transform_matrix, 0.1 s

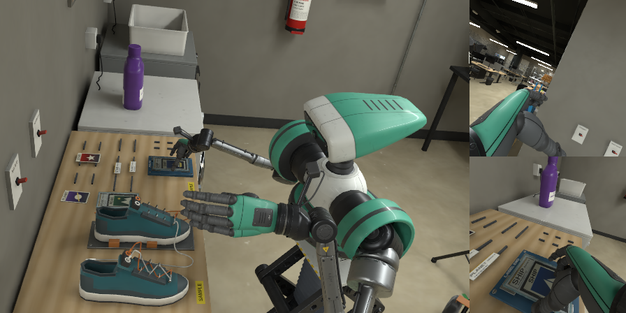R 316 -638 36, 43 -11 -90, -21 -98 2, 61, tips 14 -6 124, 15 97 125, 7 43 74, -10 41 66, -21 39 60. L 496 192 510, 54 -80 -28, -82 -42 -39, 96, tips 15 12 123, 21 -106 124, 4 -106 125, -13 -107 122, -28 -104 102. Base. Camera 782 865 1062, -37 -77 -53, -93 35 15
right matrix: 0.878 -0.210 0.431 0.316 -0.181 -0.978 -0.109 -0.638 0.444 0.018 -0.896 0.036; gripper: 0.061; thumb: 0.014 -0.006 0.124; index: 0.015 0.097 0.125; middle: 0.007 0.043 0.074; ring: -0.010 0.041 0.066; little: -0.021 0.039 0.060
left matrix: -0.196 -0.821 0.536 0.496 -0.438 -0.415 -0.797 0.192 0.877 -0.391 -0.278 0.510; gripper: 0.096; thumb: 0.015 0.012 0.123; index: 0.021 -0.106 0.124; middle: 0.004 -0.106 0.125; ring: -0.013 -0.107 0.122; little: -0.028 -0.104 0.102
base: 0.000 0.000 0.000

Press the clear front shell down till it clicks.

right matrix: 0.878 -0.210 0.430 0.316 -0.180 -0.977 -0.110 -0.638 0.443 0.019 -0.896 0.053; gripper: 0.059; thumb: 0.015 -0.004 0.124
left matrix: -0.196 -0.821 0.535 0.496 -0.438 -0.415 -0.798 0.192 0.877 -0.391 -0.278 0.510
